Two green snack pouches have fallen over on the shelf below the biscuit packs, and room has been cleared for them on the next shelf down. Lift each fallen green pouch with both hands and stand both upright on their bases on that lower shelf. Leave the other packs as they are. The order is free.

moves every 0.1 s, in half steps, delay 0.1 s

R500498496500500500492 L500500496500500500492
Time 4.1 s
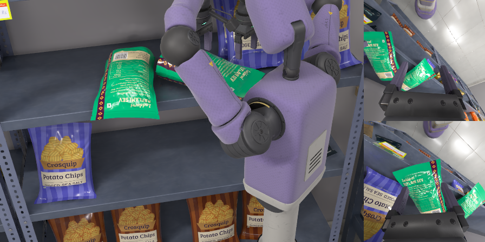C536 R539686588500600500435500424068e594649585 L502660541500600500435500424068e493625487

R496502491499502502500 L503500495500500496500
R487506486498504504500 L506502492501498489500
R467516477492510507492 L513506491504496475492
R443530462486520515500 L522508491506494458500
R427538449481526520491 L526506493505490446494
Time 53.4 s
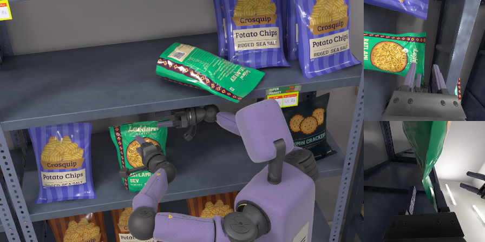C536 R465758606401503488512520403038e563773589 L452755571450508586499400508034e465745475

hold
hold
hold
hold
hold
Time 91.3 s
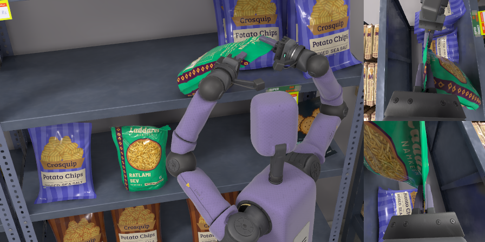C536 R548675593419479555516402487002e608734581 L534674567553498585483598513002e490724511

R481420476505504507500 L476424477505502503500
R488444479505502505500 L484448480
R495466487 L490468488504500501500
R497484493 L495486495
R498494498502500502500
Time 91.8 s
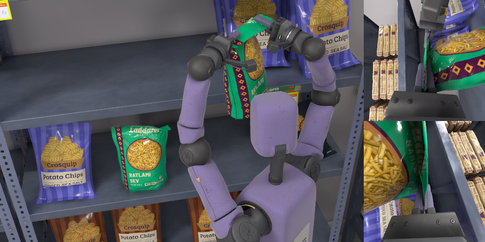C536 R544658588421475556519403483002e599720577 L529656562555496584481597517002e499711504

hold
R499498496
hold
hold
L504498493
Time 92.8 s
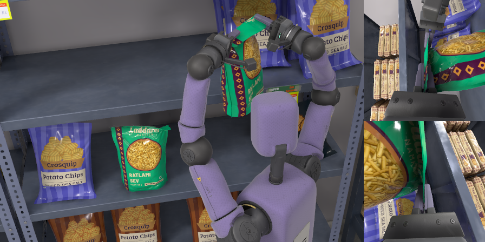C536 R544658588421474556520403483002e600720577 L529657562555496584481597517002e499711504

R498520498e512522492 L499522496e507522504
R501528496e512530492 L501530494e505532505
R501536494e509538494 L501538494e501540506
R501544494e509544496 L501546494e498548510
R501552496e511550498 L499554496e491556514
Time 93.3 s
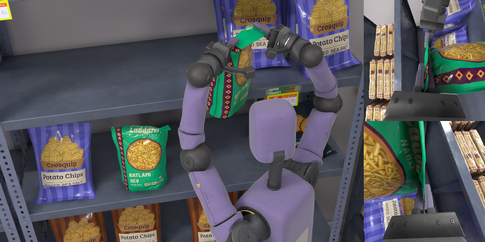C536 R543665589421474556520403483002e602726575 L528664563554496584481597517002e499718505

R500552498e510550500 L499554496e491556514
R498548500e506548499 L498550498e494550511
R500544500e502544498 L500546500e498544508
R500544502e500542498 L500544502498500500500e499542506
R500544502e500542500 L500544502e497542505
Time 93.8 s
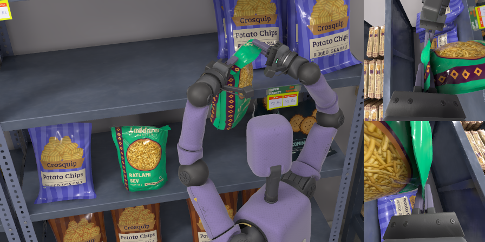C536 R543680588421474555520404483002e605742574 L528679562555496584481597517002e497735508

R502538500e500538498 L502540500e499540506
R503536495e500538498 L504538493e497542505
R502534488e500538500 L501536486e497540505
R500534492e498538500 L499534487e499538504
R499538496e498540502 L499538494e499540506
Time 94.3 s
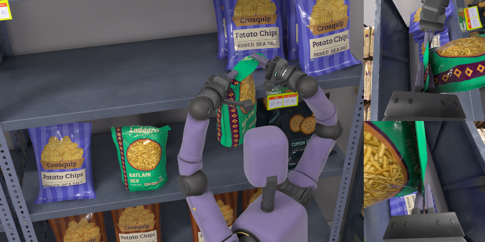C536 R543691589421474556519403483002e605751574 L528689563554497584481597516002e496745510

R500540498e500544502 L500542498e496544507
R502540498e500542500 L501542496e496544507
R503538496e498542500 L501540494e497542505
R501536494e498540502 L500538492e499542506
R499538496e498540502 L498540491e496542507
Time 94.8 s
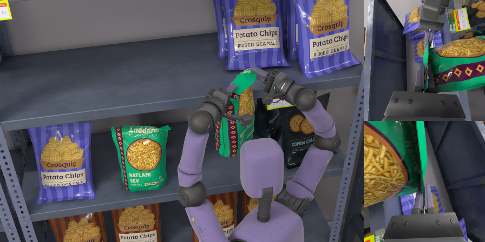C536 R543702589421474556519403483002e605762573 L528701563554496584481597516002e495756511

R501540496e500542502 L499540494e496542507
R501538496e498542500 L501538496e499540506
R501538496e498540500 L503538495e499540506
R503538495e500542500 L501540494e496542507
R503534496e498538498 L501536494e499538506
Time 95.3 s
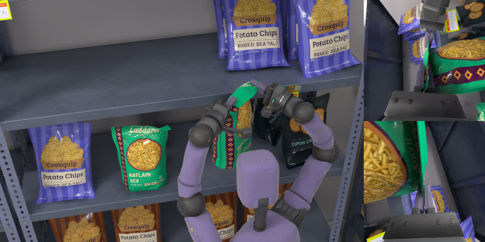C536 R543715589421474556519403483002e606776573 L528713563554496584481597516002e494770513

R503526496e495532495 L504526493e506530501
R504514493e497522493 L502518492e508520500
R504506493e501512496 L502508492502500502500e504512503
Re502506500 Le499506504
hold
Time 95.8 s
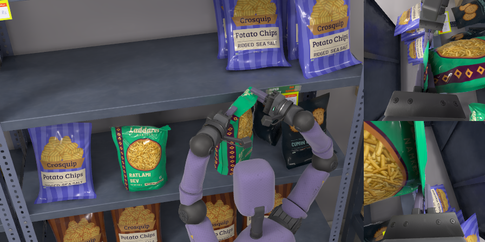C536 R543720588421474556519403483002e606781571 L529719562555497584481597517002e496774513

hold
hold
hold
hold
hold
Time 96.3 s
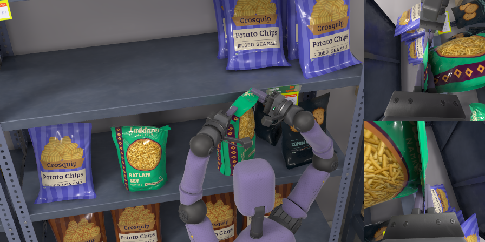C536 R543720588421474556520403483002e606781571 L529719562555497584480597517002e495774513

hold
hold
R496504497 L497506495
R493514496 L493516496
R486534499 L486536499
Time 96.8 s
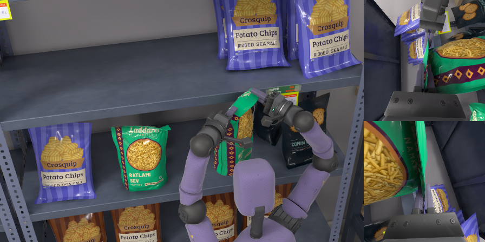C536 R543721588421474556520403483002e606781571 L528719562555497584480597517002e495775513

R479552502500500500500 L480554500
R471562502 L471564500498500498500
R465566503 L465568501
R458568504498500498500 L458568504
R456568507 L456568507498502500500
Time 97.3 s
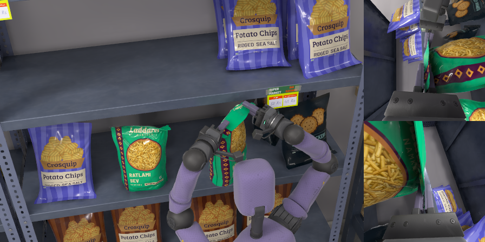C536 R536735590421474556520403483002e608789576 L522734563554496584482597517002e485790519

R456564513 L458566514
R461558522498500500500 L461558520498500500500
R467540530 L467540530
R476522536500498498500 L476522536498498500500
R485508544500498498500 L485508542
